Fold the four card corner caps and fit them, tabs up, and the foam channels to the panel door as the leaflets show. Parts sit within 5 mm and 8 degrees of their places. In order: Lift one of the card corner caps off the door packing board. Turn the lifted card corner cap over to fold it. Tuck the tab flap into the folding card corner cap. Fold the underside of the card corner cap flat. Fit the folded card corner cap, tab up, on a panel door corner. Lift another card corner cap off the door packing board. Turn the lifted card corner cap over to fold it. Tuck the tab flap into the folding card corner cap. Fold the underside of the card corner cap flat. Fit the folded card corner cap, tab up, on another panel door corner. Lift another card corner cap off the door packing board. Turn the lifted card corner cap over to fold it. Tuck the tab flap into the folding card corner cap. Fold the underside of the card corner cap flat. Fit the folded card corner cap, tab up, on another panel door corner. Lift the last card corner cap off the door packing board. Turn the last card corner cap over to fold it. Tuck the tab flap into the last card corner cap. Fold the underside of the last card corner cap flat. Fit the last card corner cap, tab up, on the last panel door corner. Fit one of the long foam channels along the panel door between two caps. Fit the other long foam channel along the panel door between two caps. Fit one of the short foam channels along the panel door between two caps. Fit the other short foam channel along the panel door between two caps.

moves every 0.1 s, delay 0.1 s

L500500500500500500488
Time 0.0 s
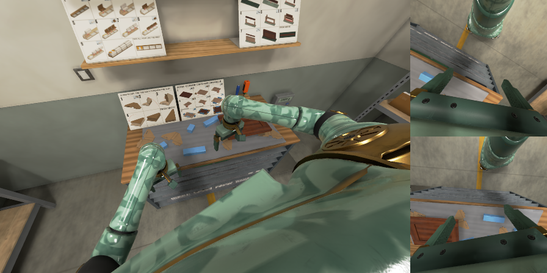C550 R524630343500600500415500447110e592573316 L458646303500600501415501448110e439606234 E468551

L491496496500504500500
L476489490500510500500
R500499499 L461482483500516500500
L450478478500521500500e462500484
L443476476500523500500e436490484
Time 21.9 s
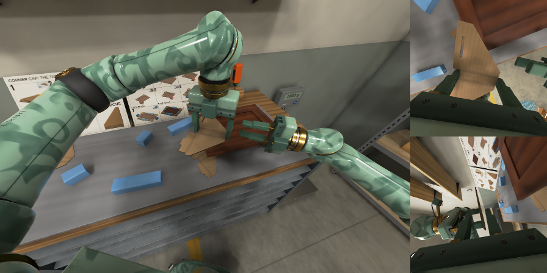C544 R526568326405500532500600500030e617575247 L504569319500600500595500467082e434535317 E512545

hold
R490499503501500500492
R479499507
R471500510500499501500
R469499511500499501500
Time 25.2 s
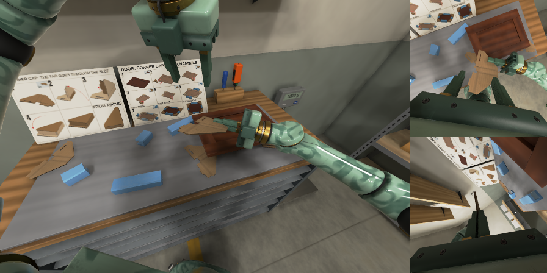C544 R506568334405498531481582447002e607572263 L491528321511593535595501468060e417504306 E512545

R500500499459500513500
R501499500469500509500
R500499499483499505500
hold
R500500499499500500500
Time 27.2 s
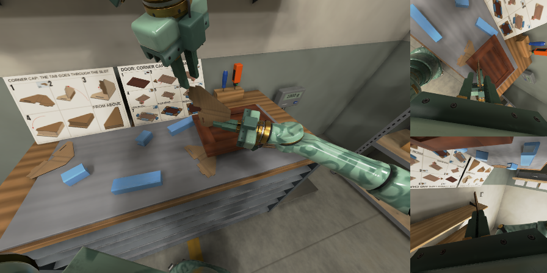C544 R506568334405499531470537412002e608568264 L490532323511593536546463581024e413494299 E512545

L501514505498481493500
L502514504499493498476
L501509502
L500503501
hold
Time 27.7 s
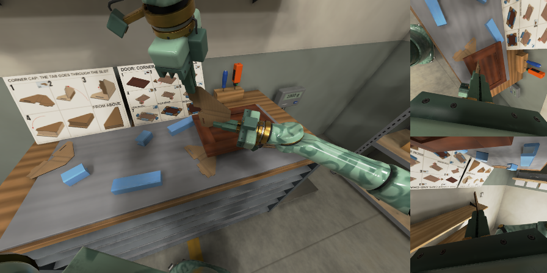C544 R506568334405499532470537412002e608567264 L491537325511593535529463588002e413495299 E512545

R499498498502500500500 L500501499
R499498499510500498500 L499503497
R499498499520500495500 L498505494
R499498499530500491500 L497508491
R499498498538500489500 L496510489
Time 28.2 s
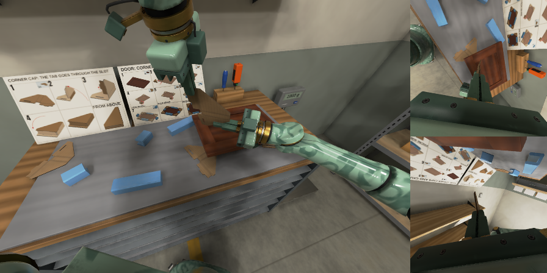C544 R506568334405499532474560425002e608569263 L490539322511593535529463588002e412496299 E512545

R499498498543499487500 L497513490501500500500
R499498498545499487500 L497515492
R498498498546500487500 L498517494
R498498498545500487500 L498517497
R498498498545500487500 L500518499
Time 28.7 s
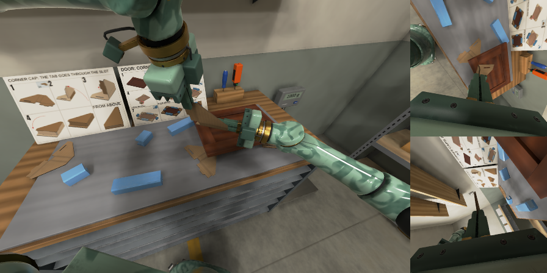C544 R506568334405499532496599490002e605575262 L489546318512593536529462588002e410498300 E512545

R498498498545500487500 L500518502
R499499498545500487500 L501517505
R499499498544500487500 L502516507e502513509
R499499498544500487500 L503515509
R499499499542499488500 L503513511
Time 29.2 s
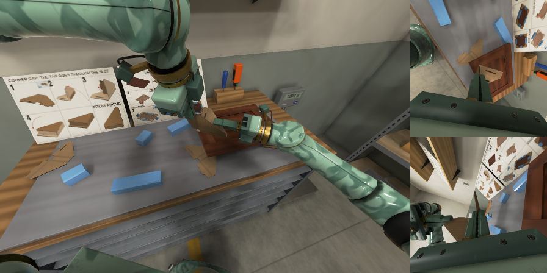C544 R506568334405499532521574564002e602581260 L490554321512593536529462588002e410503303 E512545

R499498499540499488500 L504510512
R499498498538500489500 L503508513
R499499498534500491500 L503506512
R499499498529499492500 L503504511
R499498498518499496500 L502502507
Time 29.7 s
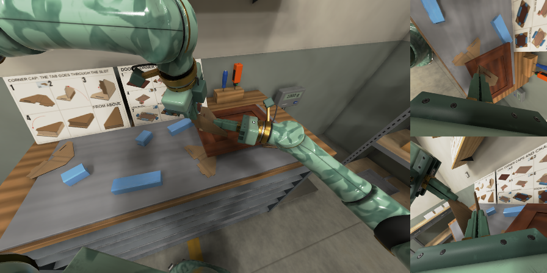C544 R506568334405500532532516593002e600584259 L491558327512593536529463588002e412507306 E512545

hold
hold
R499498498
L500500500500502501500
L500499500502513505500
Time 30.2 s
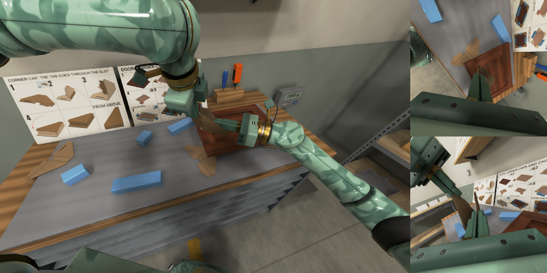C544 R506568334405499532532511594002e600585259 L492558327511593536530463588002e413507306 E512545

L500498499503525510500
L500500498504536514500
L501502498505543516500
L503503499505546517500
L503504498504547518500
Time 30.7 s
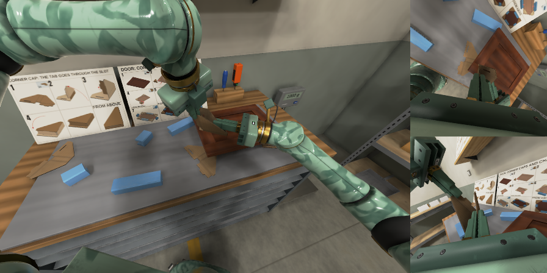C544 R506569334405500532532511594002e600585259 L493558327511592537587473541002e414512308 E512545

L504505497504547518500
R500497500502499501500 L504507497504546518500
R500497499503499501500 L504508498504542516500
R500497499505500500500 L504508499503536514500
R500498499510500498500 L504508502502523509500
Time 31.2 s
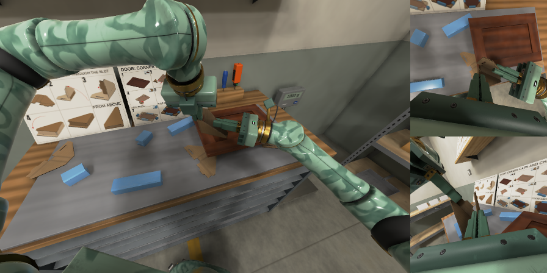C544 R506568334405500532532507595002e600585259 L494560326511592536597498475002e416519312 E512545

R499498499514499497500 L503508505
R499499499511499498500 L501505504500502501500
L500502502
hold
hold
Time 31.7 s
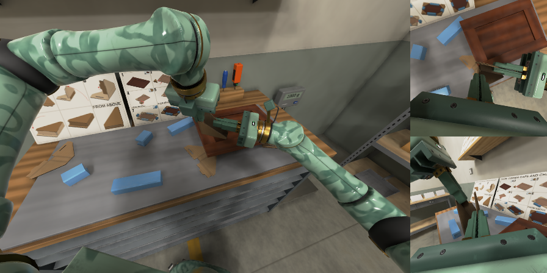C544 R506568334405499532532493595002e599586259 L495562328511593536594501467002e417521313 E512545

hold
R500499498507500498500 L501502504
R500498498515500496500 L502503507
R500498498517499496500 L503503508
R499498499515499496500 L502502507
R499499499512499497500 L501501506
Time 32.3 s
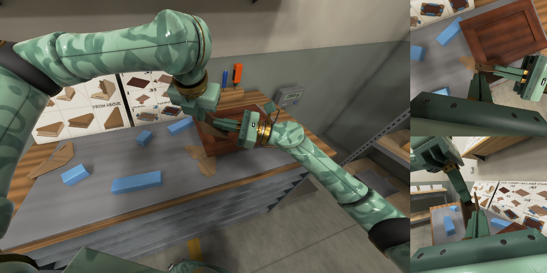C544 R506568334405499532531474591002e598586258 L496563330511593536594501467002e418523313 E512545

R499499498510499498500 L501501505
R500499498506499499500
L501501502500500500510
R499498497 L500500501500500500508
hold
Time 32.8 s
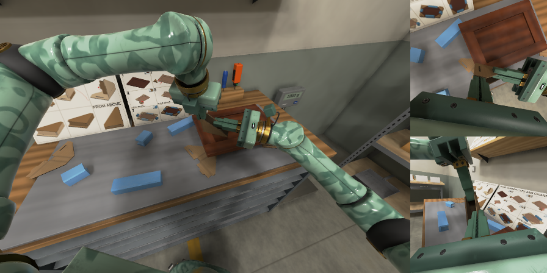C544 R506568334405499533531463588002e598587258 L497564332511593536594501467011e418524313 E512545

hold
L500498500
L499491497
L498484493
L497479491
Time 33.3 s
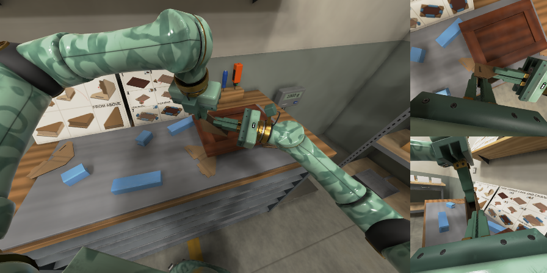C544 R506567334405498531530462588002e598587258 L496561330511593536594501467010e418521313 E512545

L497481489
L494494480
L491509473
L493519483
L499521500
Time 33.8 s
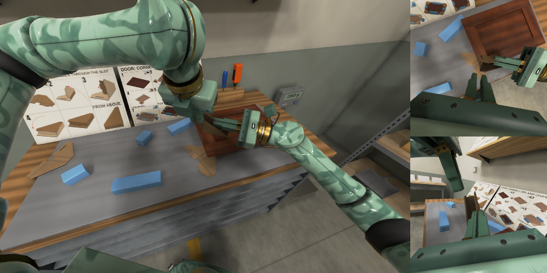C544 R506568334405499531530462588002e598587259 L493561322511592537594501467010e415519311 E512545

L504512511
L505500514
L503496509
L501496502
L498490494
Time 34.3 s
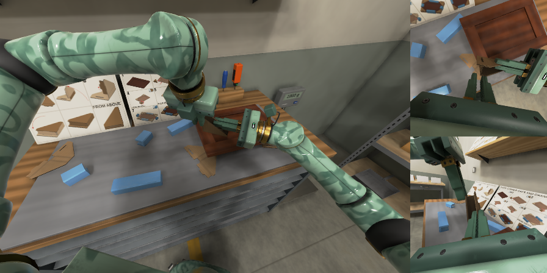C544 R506568334405498532530463588002e598587258 L495563326511593536594501467010e416521312 E512545

R499500498502499499500 L496482488500502500540
R500500499513500496500 L498485493499513503540
R500499499526500492500 L501493503497526507540e501512503
R499500500538500488500 L502499511495538510540e504524507
R499500500545501486500 L502499514494545511540
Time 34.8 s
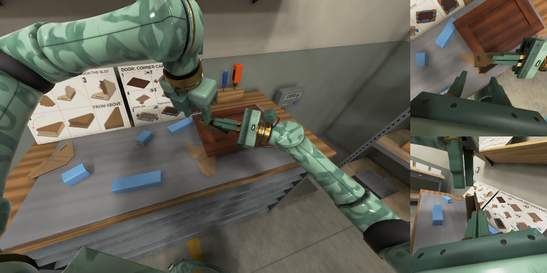C544 R506568334405499531524433571002e596588258 L494558325514595528578507438081e416523313 E512545

R500500500548501485500 L502498515494549512523
R501499499548501485500 L502497515494551513500
R500500499541500487500 L501498515494551513500
R500499500532500490500 L500498515494549512500
R500499500518500494500 L500498513495541510500
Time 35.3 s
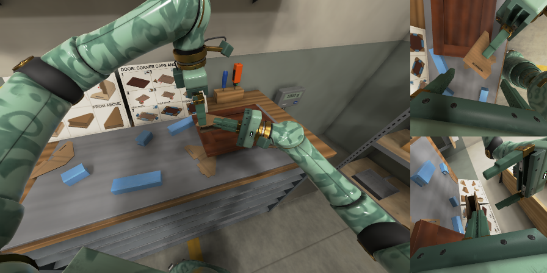C544 R506568334405498531503400503002e594590258 L495557333506600506498506400104e425529316 E512545

L500498510497531508500
R500499499501500500500 L500498505499518504500
hold
hold
hold
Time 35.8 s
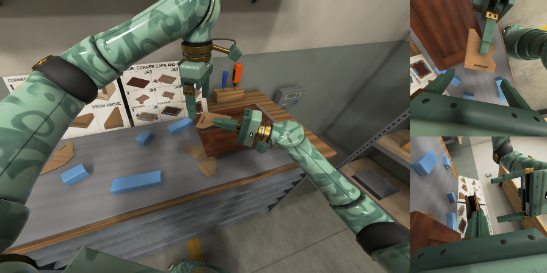C544 R506568334405498531501400498002e594590258 L495556336501600502468502405104e430529316 E512545

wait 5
R500499499
hold
L500499499
hold
hold
L500510499500499501496
L500520498
L500526498500499500500
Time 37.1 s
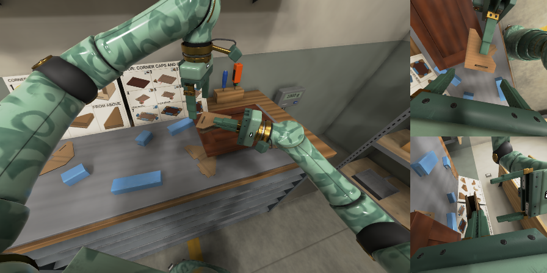C544 R506568334405498531501400498002e594590258 L495559336500600502469502405100e430531317 E512545

L500526499500499500500
L500522499
L500516499
L500508500
L499502500501500500479
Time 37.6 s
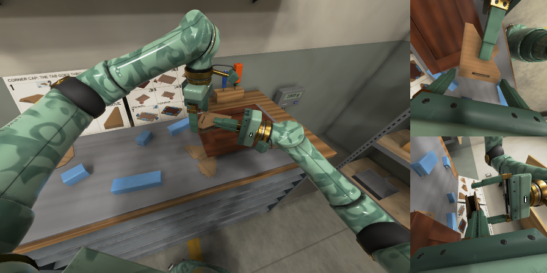C544 R506568333405498531501400498002e594590258 L495570336500600502470502405100e429540317 E512545

hold
hold
hold
R500500500500500500510 L500499499500500500494
R500500499500500500507
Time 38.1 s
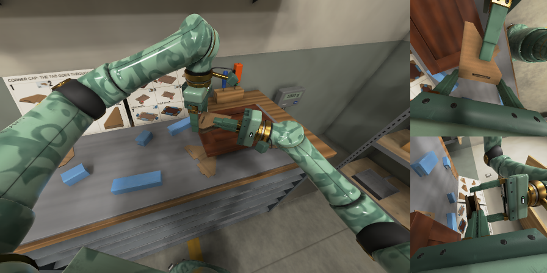C544 R506568333405498531501400498010e594590258 L495570336499600503470502405084e429540317 E512545

hold
R500499499
R502499499 L500500500
R510499497
R520500493
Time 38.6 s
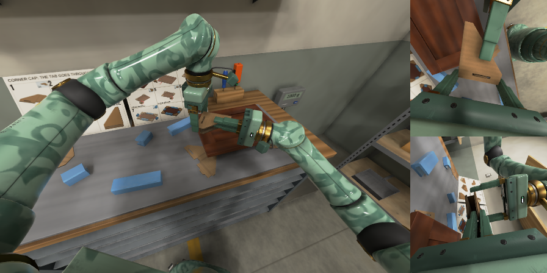C544 R508568333405498531501400498008e596590257 L495570336500600503470502405084e429540317 E512545

R530500490
R536500487495500501522 L500500498500497500500
R534500489478500507500 L498502495500486500500
R530500490459500513500 L496505491500473500500
R526499491448500517500 L495508487500459499500e489494498
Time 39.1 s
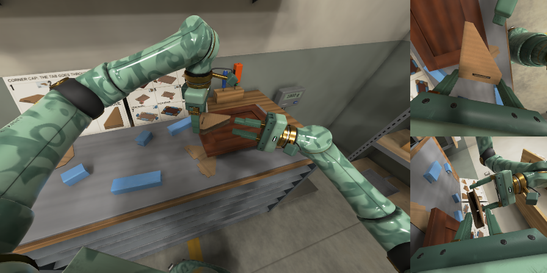C544 R524568328405499532511404528030e606589247 L494572334499600503490502401084e427538317 E512545

R524499491445500517500 L494509484500451499500
R523499491445499517500 L494510483499447499500
R523499491445499517500 L494510483499447499500
R522500492445500518500 L494511483499447499500
R520499493445500518500 L494510483500447499500
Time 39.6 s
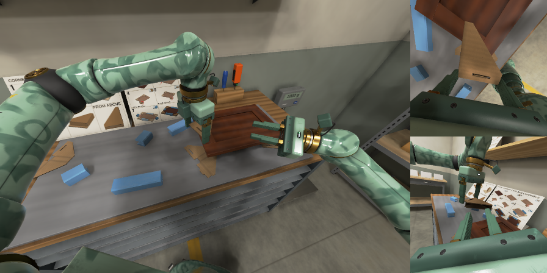C544 R536568323405500532532478592030e616582240 L491578326499600501574501433084e420533315 E512545

R513499495446500517500e515483493 L494510483499447499500
R507499497446500517500e512483497 L494512483499447499500
R504500498445500518500e510485499 L494523484499449500500
R504499498445500518500 L495534487499456500500
R505500498445500518500 L498539492500472500500
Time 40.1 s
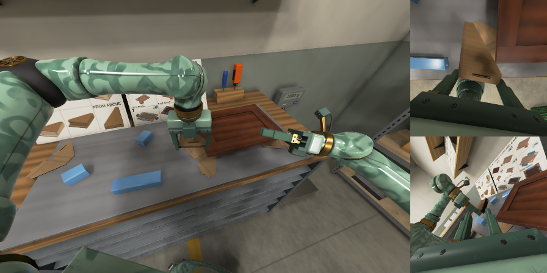C544 R541568321405500532520580557030e622574237 L488590318500600500597500522084e416530314 E512545

R504499498447500517500 L499536497500487500500
R504500498455500514500 L500523499
R503499499465500511500 L499509500
R501500499480500507500
R500500499
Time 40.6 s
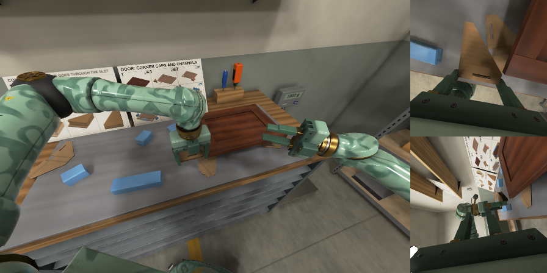C544 R543568321405500533500600501030e624568237 L488598317500600500596500528084e416535314 E512545

R500500499499500500500
hold
hold
L503501499498500506500
L506503499496501513500
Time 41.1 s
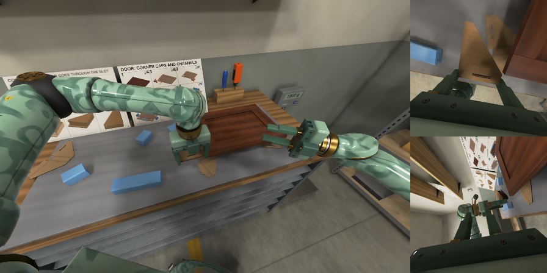C544 R543568321405500533500600500030e625568237 L488598317497600499596503528084e418535315 E512545

L508502500495501517500
L508501502496501516500
L507501502497500510500
L506503502499500504500
L505504501
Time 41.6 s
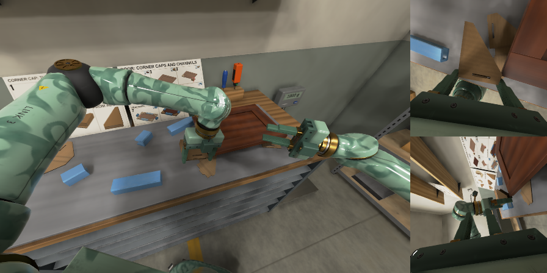C544 R543568321405500533500600500030e624568237 L492600318476597493593526526084e435531317 E512545

L503505501501500498500
L504506501502500491500
L505506501504500485500
R499499500 L509505502503500484500
L515504504501500486500
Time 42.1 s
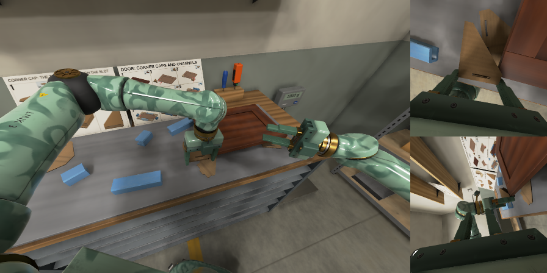C544 R543568321405500533500600500030e625568237 L495603319492600496596509527084e428537317 E512545

L521502507500500491500
L523500508499500495500
L523500507
L519500506499500498520
L512499503
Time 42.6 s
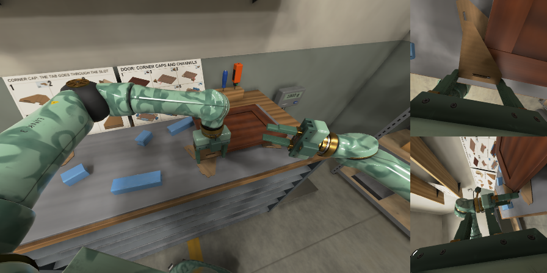C544 R543568321406500533500600500030e624568237 L506603322501600495596501527086e434541317 E512545

hold
hold
L499499500501500499500
L500495500506499493500
L500491502510499488500
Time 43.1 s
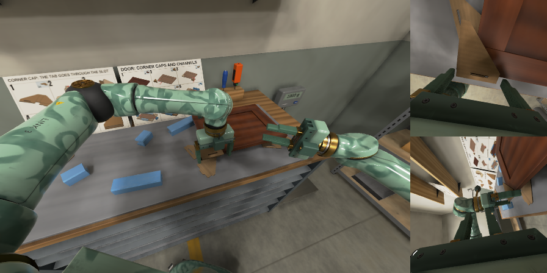C544 R543568321405500533500600500030e624568237 L507602323505600498596495527104e432541317 E512545

L498492511508499490500
L496496523
L500500527
L504500524
L507500516
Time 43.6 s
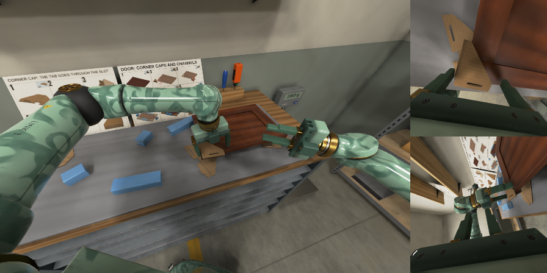C544 R543568321406500533500600500030e624568237 L508601333514599504595485528104e428543317 E512545

L507499510
L506499507
L504499504
L502500502
L500499500
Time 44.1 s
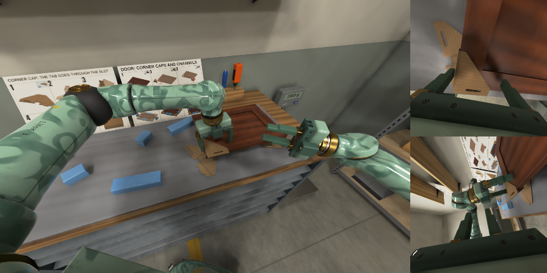C544 R543568321405500533500600500030e624568237 L510601336514599504595485527104e432543317 E512545

L498498499
L496496499
L496490498
L497484498
L498487499
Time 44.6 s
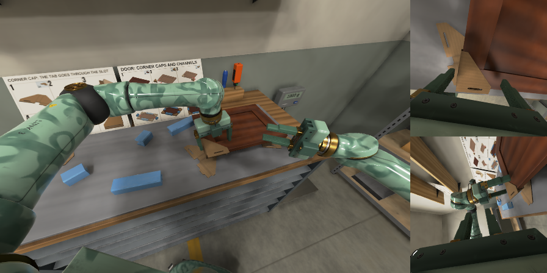C544 R543568321405500533500600500030e624568237 L509597336514599504595485528104e430541317 E512545

hold
hold
L500500499
hold
hold
hold
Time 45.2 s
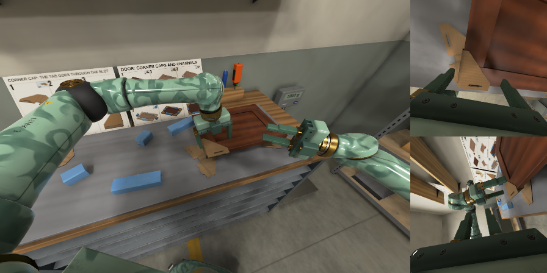C544 R543568321405500533500600500030e624568237 L509596336514599504595485528104e430540317 E512545

L483499499499492500494
L465499499498484500500
L448499499497476500500
L440499498496472501500
L435499498496470501500
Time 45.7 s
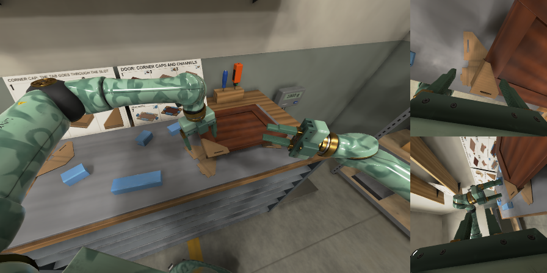C544 R543568321405500533500600500030e625568237 L490596336513599505582487555098e413538313 E512545

L434499498496469501500
L433499498496469501500
L434499498496469501500
L435500497496469501500
L435499497496470501500
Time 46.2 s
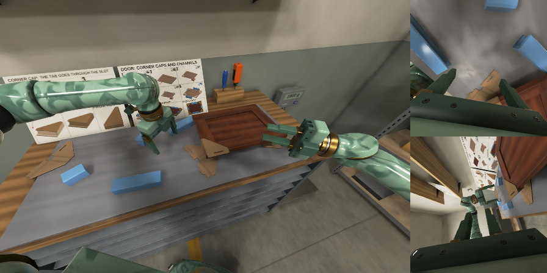C544 R543568321405500533500600500030e624568237 L456595336509599505540492591098e387536298 E512545

L434499498495470501500
L434500498496469501500
L434500498496469501500
L435499498497469501500
L434499498498469501500
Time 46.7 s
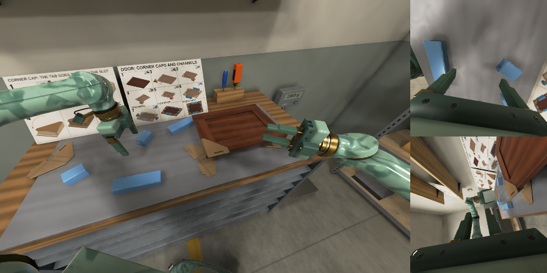C544 R543568321405500533500600500030e624568237 L419595335507600502481499598098e371537279 E512545

L434499498498469502500
L434499498498469502500
L434499498498469502500
L434500498498469502500
L434499498499469501500
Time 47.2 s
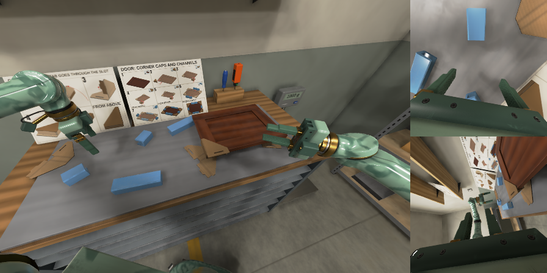C544 R543568321405500533500600500030e624568237 L389595335504600502436501577098e364539265 E512545

L435499498499470502500
L434499497499469502500
L434499498498469502500
L437499498498470502500
L447500498499475502500
